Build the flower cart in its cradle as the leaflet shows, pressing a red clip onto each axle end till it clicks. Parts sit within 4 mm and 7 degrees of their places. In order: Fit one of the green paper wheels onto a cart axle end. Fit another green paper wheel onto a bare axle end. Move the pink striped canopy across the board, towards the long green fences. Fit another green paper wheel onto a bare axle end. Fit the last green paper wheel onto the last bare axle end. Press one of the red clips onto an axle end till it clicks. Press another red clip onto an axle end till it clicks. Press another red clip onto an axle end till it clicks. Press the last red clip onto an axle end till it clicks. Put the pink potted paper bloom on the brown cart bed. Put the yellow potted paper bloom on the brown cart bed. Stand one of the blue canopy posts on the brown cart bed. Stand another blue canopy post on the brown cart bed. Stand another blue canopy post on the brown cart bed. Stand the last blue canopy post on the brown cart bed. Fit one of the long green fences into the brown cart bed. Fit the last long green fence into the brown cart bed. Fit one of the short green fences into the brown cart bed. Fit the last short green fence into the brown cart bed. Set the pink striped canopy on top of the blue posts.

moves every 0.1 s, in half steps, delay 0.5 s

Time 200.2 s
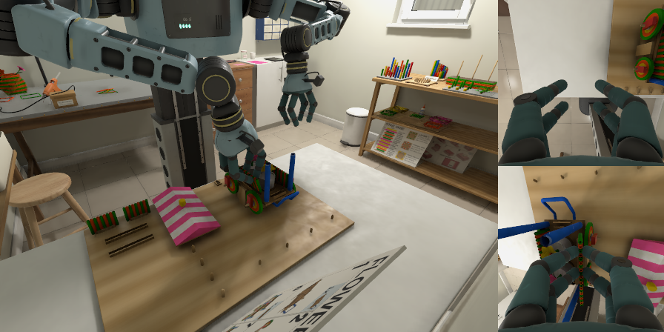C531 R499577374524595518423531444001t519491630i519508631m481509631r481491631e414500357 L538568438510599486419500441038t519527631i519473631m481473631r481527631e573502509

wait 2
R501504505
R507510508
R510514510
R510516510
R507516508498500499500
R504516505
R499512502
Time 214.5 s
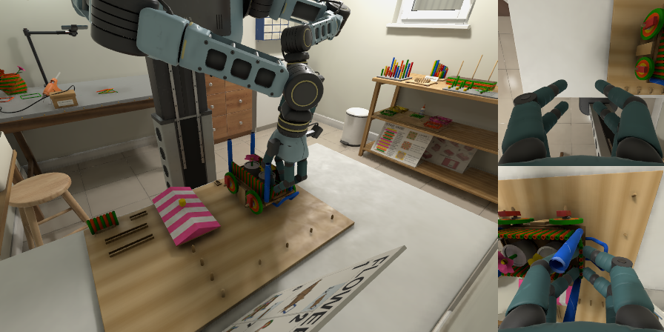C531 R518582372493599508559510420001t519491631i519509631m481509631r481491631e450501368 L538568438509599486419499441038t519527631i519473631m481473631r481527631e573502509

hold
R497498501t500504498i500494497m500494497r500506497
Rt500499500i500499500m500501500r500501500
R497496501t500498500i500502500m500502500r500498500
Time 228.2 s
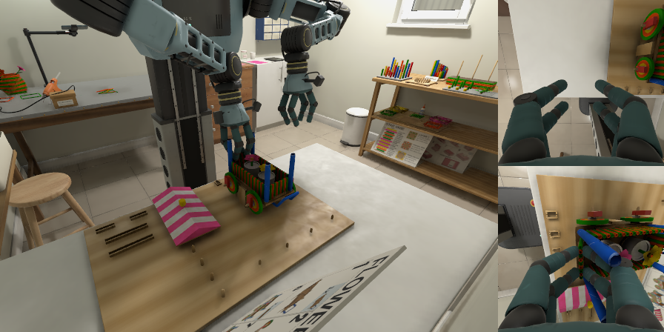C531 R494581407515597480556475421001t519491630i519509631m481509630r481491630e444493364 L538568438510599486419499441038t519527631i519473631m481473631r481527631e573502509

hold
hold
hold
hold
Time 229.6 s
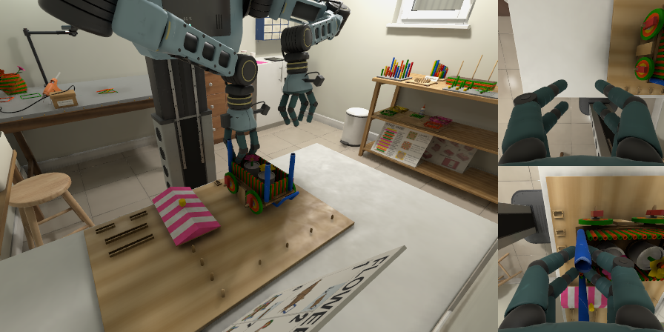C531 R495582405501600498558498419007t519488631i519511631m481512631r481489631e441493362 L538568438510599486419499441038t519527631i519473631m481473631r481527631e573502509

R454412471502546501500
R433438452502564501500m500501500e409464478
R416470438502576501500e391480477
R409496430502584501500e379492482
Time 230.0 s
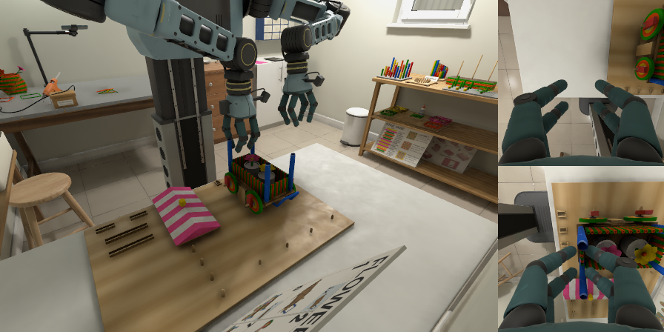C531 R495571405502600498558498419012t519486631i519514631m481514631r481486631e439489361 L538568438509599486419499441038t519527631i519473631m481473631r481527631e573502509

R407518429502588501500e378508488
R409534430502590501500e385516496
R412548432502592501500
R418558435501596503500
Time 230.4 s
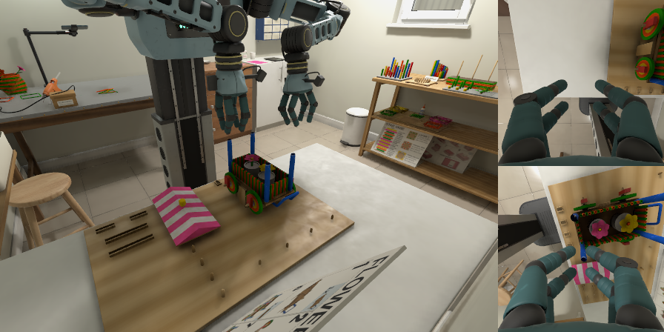C531 R488558400502600499537498407013t519485631i519515631m481515631r481485631e430481358 L538568438509599486419499441038t519527631i519473631m481473631r481527631e573502509

R424570440501598503500
R431578444501600503500
R439586449501598503500
R449590457500590500500
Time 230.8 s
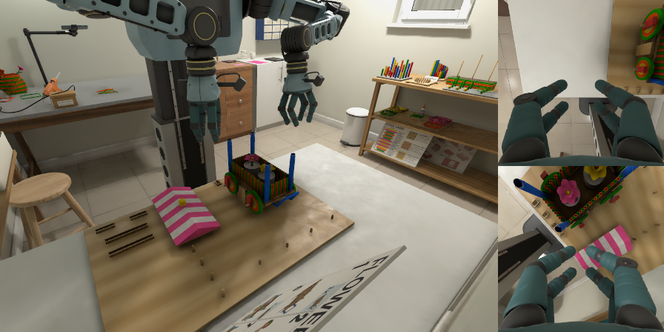C531 R475561389502600499492499400013t519485631i519515631m481515631r481485631e412481356 L538568438510599486419499441038t519527631i519473631m481473631r481527631e573502510

R465584469500568500500
R478572483500544500500
R488550493
R494530499
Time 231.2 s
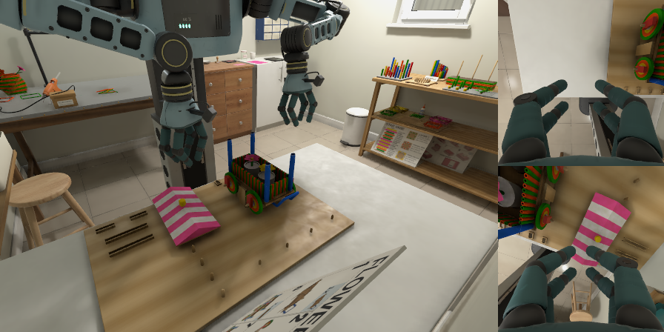C531 R465570381501600500449500414013t519485631i519515631m481515631r481485631e397486357 L538568438510599486419499441038t519527631i519473631m481473631r481527631e573502509

R498514499498504499500
hold
hold
hold
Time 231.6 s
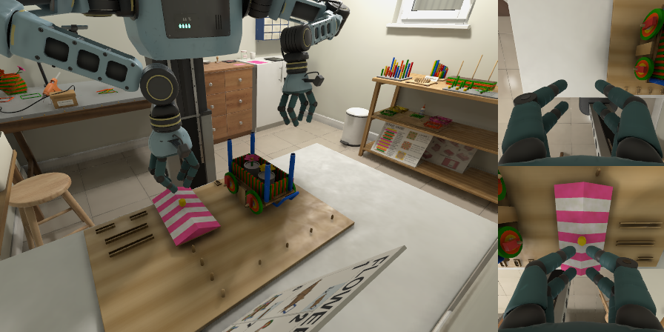C531 R458583375500600501419501441013t519485631i519515631m481515631r481485631e392493359 L538568438510599486419500441038t519527631i519473631m481473631r481527631e573502509

hold
hold
hold
R501498503
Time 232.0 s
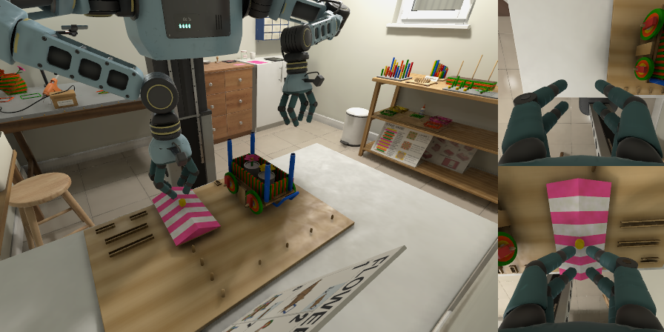C531 R458587374500600500416500445013t519485631i519515631m481515631r481485631e393494359 L538568438510599486419500441038t519527631i519473631m481473631r481527631e573502509

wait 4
R499502502t500491500i500509500m500509500r500491500
hold
R499504502r500492500e511494497
R499504502e511494497
R499504502e510500499
R498506503
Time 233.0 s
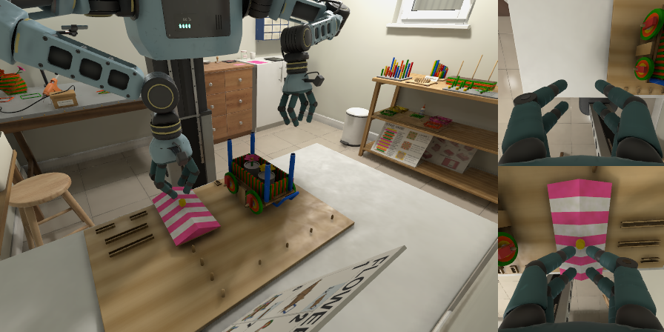C531 R458587374500600500416500445014t519485631i519515631m481515631r481485631e393494359 L538568438510599486419500441038t519527631i519473631m481473631r481527631e573502509

R498510503
R499518502500498500500
R499526502
R499530502
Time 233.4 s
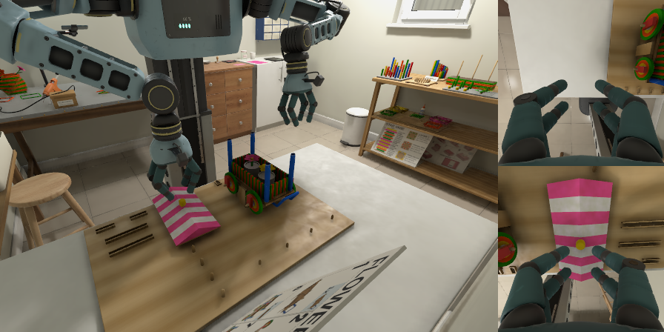C531 R458587374500600500417500445031t519476631i519523631m481524631r481477631e394494358 L538568438510599486419500441038t519527631i519473631m481473631r481527631e573502509

R498524503
R499514502
hold
hold
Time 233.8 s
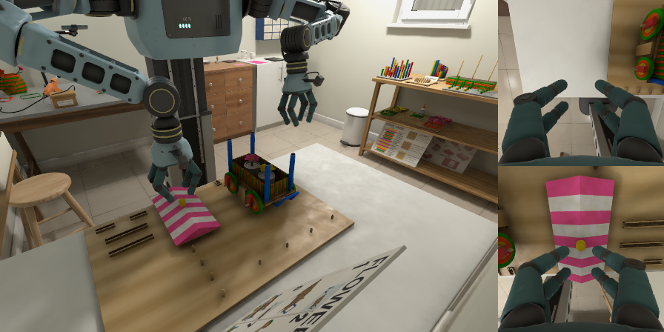C531 R458589375500600500417500445031t519476631i519524631m481524631r481476631e394495358 L538568438510599486419500441038t519527631i519473631m481473631r481527631e573502509

hold
Rt500504500i500495500m500496500r500505500
hold
Rt500504500i500495500m500496500
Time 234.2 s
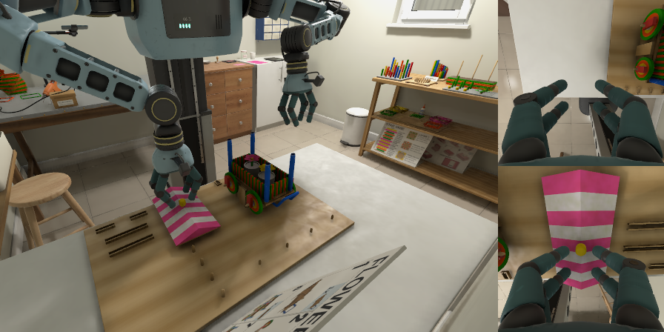C531 R458593375500600500417500444031t519476631i519524631m481524631r481476631e396496358 L538568438510599486419500441038t519527631i519473631m481473631r481527631e573502509

Rt500504500i500495500m500496500r500505500
Rt500504500i500495500m500496500r500505500
Rt500504500i500495500m500496500
Rt500504500i500495500m500496500r500505500
Rt500504500i500495500m500496500r500505500
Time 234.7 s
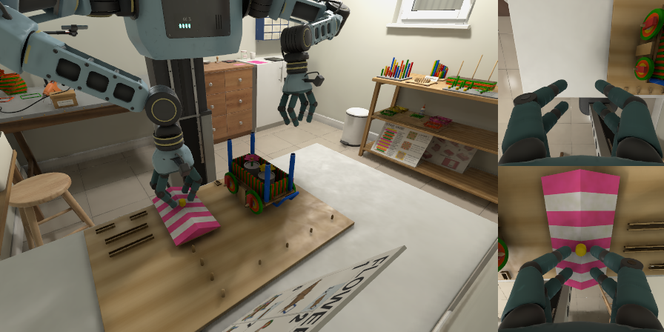C531 R458593375500600500417500444024t519480631i519520631m481521631r481480631e396496358 L538568438510599486419500441038t519527631i519473631m481473631r481527631e573502509

Rt500504500i500499500m500496500
Rt500499500m500496500r500505500
Rm500496500r500505500
Rm500496500
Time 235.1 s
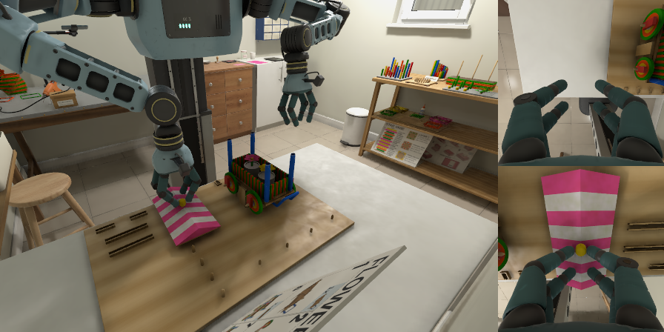C531 R458593375500600500417500444015t519484631i519515631m481517631r481485631e396496358 L538568438510599486419500441038t519527631i519473631m481473631r481527631e573502509

Rm500498500r500505500
Rt500503499i500495498m500498499r500503499
Rt500508497i500487495m500491496r500509495
Rt500512495i500481491m500485492r500514491
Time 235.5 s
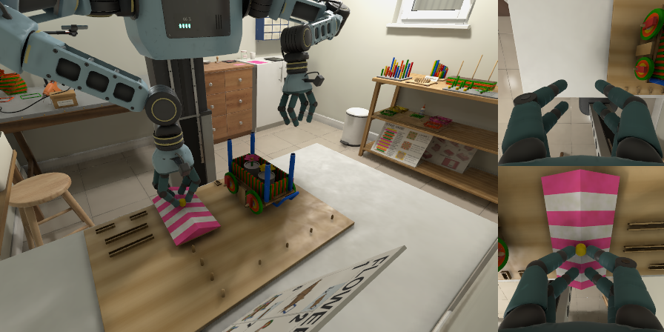C531 R458593375500600500417500444013t519485631i519515632m481512631r481490631e396496358 L538568438510599486419500441038t519527631i519473631m481473631r481527631e573502509

R499496502t500513495i500480491m500484492r500515491
R499478502
R501452503
R507414504
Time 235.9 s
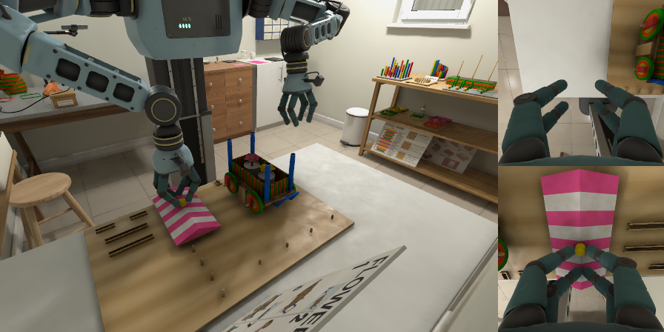C531 R458593375500600500417500444013t519484631i519514631m481510631r481494631e396496358 L538568438510599486419500441038t519527631i519473631m481473631r481527631e573502509

R517382507
R529360514e498446496
R545352521e517440494
R566358530499498502500
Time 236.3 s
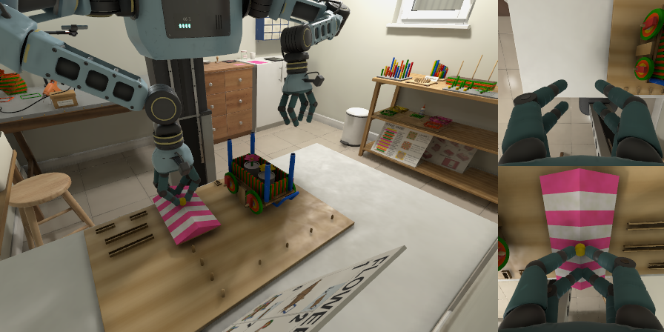C531 R458592375500600500417500444009t519486630i519512631m481507629r481496629e396496358 L538568438510599486419500441038t519527631i519473631m481473631r481527631e573502509

R585368537
R605386546501496503500
R620404552
R634426560502496501500
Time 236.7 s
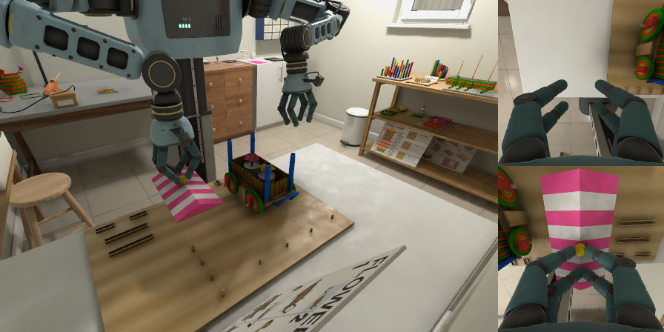C531 R461574376501600500417501444009t519487630i519512631m481507629r481496629e392491359 L538568438510599486419500441038t519527631i519473631m481473631r481527631e573502509

R640446561e656474513
R635474561501496498500e650488523
R623498554e633498530
R587522541
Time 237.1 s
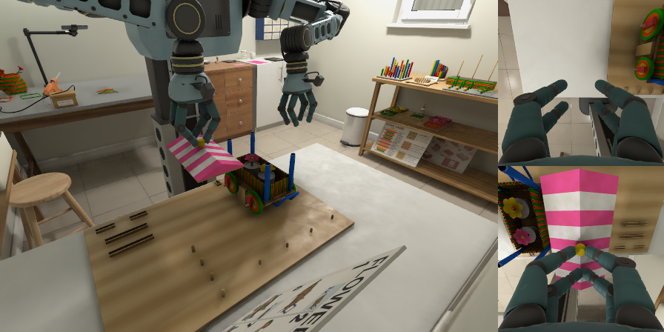C531 R472557380500600499417500444009t519487630i519512631m481507629r481496629e402482357 L538568438510599486419500441038t519527631i519473631m481473631r481527631e573502509

R549534523
R517534510
R503526502
R497514501
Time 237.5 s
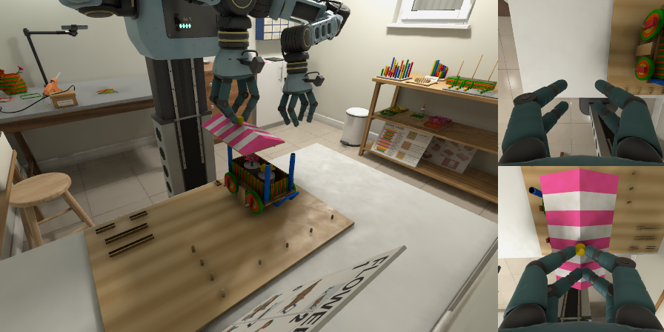C531 R495547389499600500419499442009t519487630i519512631m481507629r481496629e425478357 L538568438510599486419500441038t519527631i519473631m481473631r481527631e573502509

hold
R497504501
hold
hold
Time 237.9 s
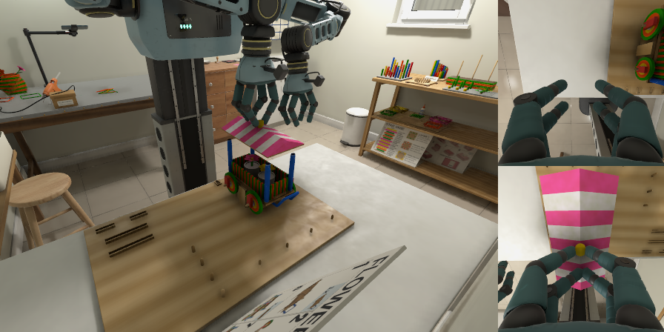C531 R504552393499600500419499442009t519487630i519512631m481507629r481496629e437479360 L538568438510599486419499441038t519527631i519473631m481473631r481527631e573502509

hold
R497498501
hold
R497498501
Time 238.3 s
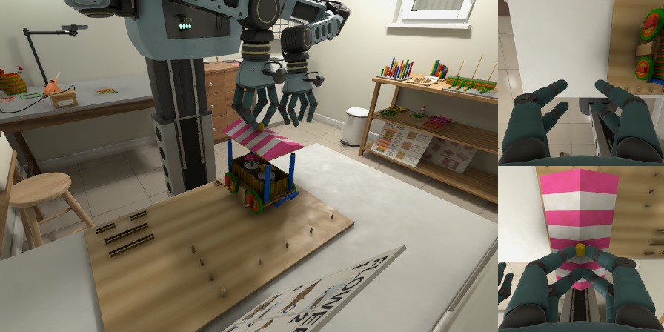C531 R504553393500600500419500442009t519487630i519512631m481507629r481496629e437480360 L538568438510599486419499441038t519527631i519473631m481473631r481527631e573502509

hold
hold
R496500500
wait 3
R496500500497498501500
R494504499497496501500
R494506499
R496508500497498501500
R497510501
R497514501
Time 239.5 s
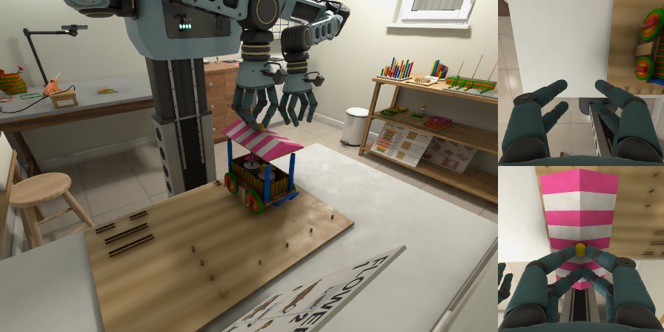C531 R504553393500600500419500442009t519487630i519512631m481507629r481496629e437480360 L538568438510599486419499441038t519527631i519473631m481473631r481527631e573502509

R497514501
R497514501
R497512501
R497510501
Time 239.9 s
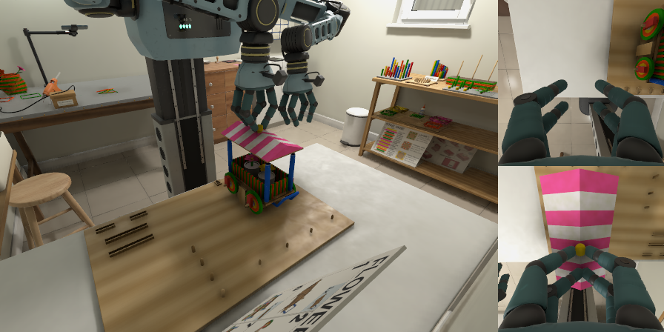C531 R503554393499600499420499440009t519487630i519512631m481507629r481496629e437481360 L538568438510599486419499441038t519527631i519473631m481473631r481527631e573502509

hold
hold
hold
Rt500506498i500490496m500492497r500507497
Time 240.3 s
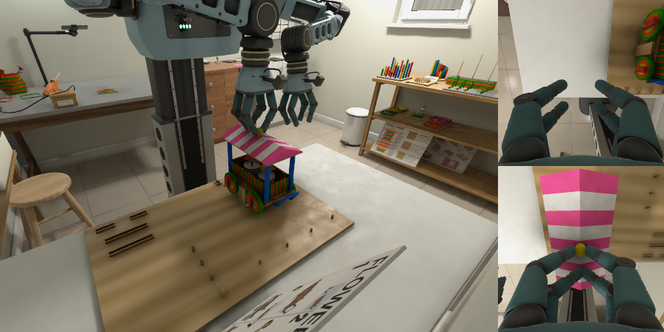C531 R503556393499600498420498440009t519487630i519512631m481507629r481496629e438482361 L538568438510599486419499441038t519527631i519473631m481473631r481527631e573502509

R497500501t500499500i500501500m500499500r500499500
R497498501t500498500i500502500m500502500r500498500
Rt500496500i500504500m500504500r500496500
R497496501t500489500i500510499m500513500r500485500
R497494501t500479500i500520499m500522501r500475501
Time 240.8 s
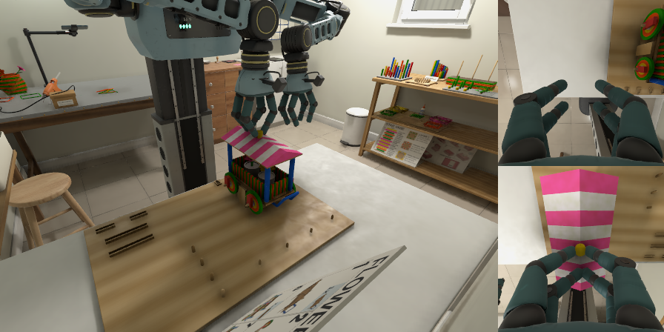C531 R503557393499600498420498440010t519486630i519512631m481508630r481496629e438482361 L538568438510599486419499441038t519527631i519473631m481473631r481527631e573502509

R497486501t500485500i500517500m500520501r500477501
R496474500t500492500i500511500m500514501r500484501
R491450500
R479432497
R441428490m500502500
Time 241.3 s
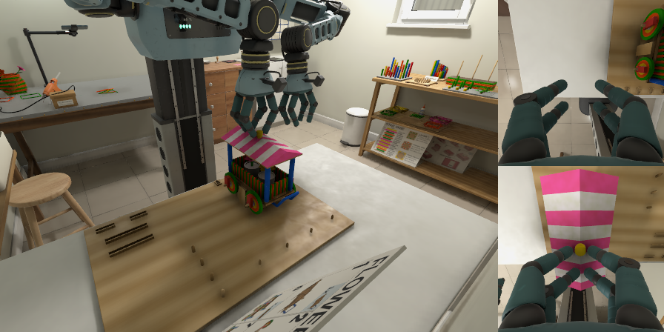C531 R503557393499600498420498440024t519479630i519519631m481515630r481488630e438482361 L538568438510599486419499441038t519527631i519473631m481473631r481527631e573502509

R405436480r500499500
R393450478
R402464478
R434478487
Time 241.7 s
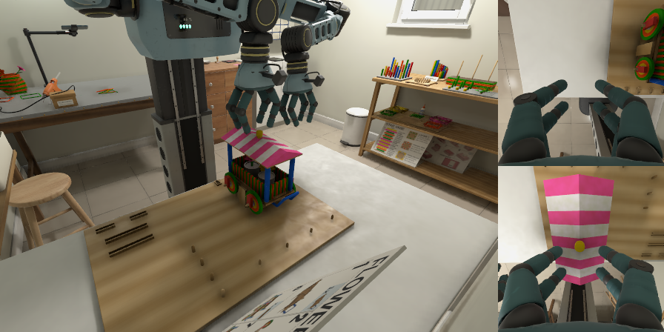C531 R503553393499600498420498440050t519467631i519533631m481531631r481468631e437481360 L538568438509599486419499441038t519527631i519473631m481473631r481527631e573502509

hold
hold
hold
R497498501
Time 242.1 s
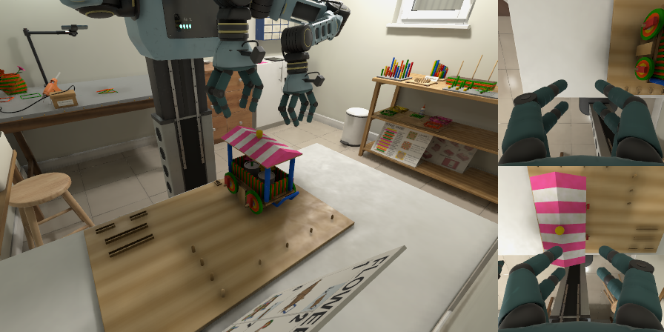C531 R491543390500600498420499440050t519467631i519533631m481533631r481467631e425476358 L538568438509599486419499441038t519527631i519473631m481473631r481527631e573502510

hold
hold
hold
hold
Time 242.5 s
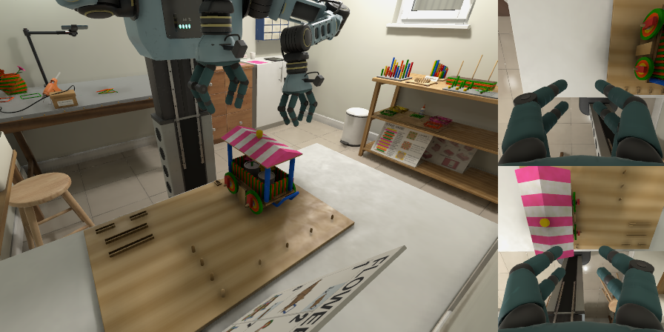C531 R485541389500600498420499440050t519467631i519533631m481533631r481467631e417475357 L538568438510599486419499441038t519527631i519473631m481473631r481527631e573502509

hold
hold
hold
hold
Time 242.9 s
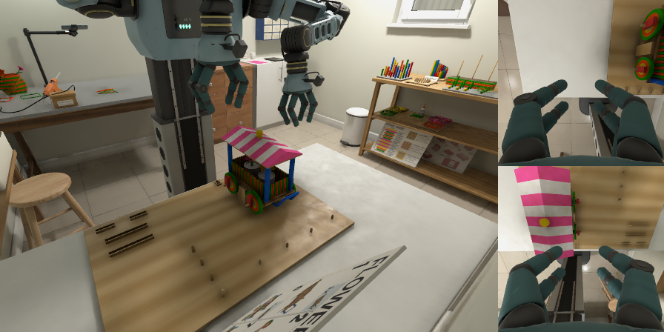C531 R485541389499600498420498440050t519467631i519533631m481533631r481467631e417475357 L538568438510599486419499441038t519527631i519473631m481473631r481527631e573502509

hold
hold
hold
hold
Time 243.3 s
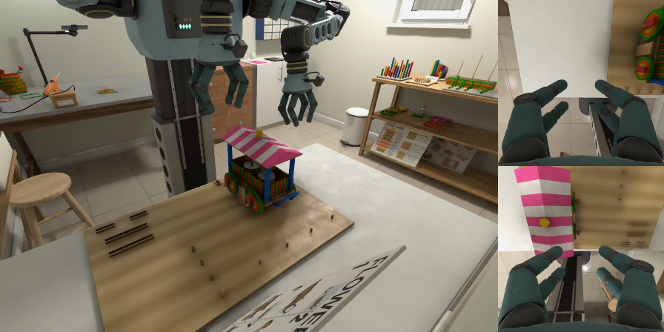C531 R485541389499600498420498440050t519467631i519533631m481533631r481467631e417475357 L538568438510599486419499441038t519527631i519473631m481473631r481527631e573502509

hold
hold
hold
hold
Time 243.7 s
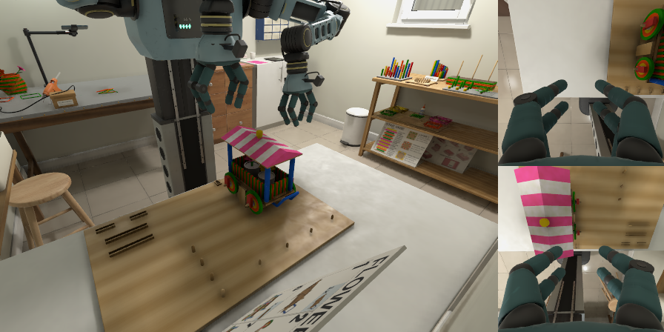C531 R485541389499600498420498440050t519467631i519533631m481533631r481467631e417475357 L538568438510599486419499441038t519527631i519473631m481473631r481527631e573502509

done
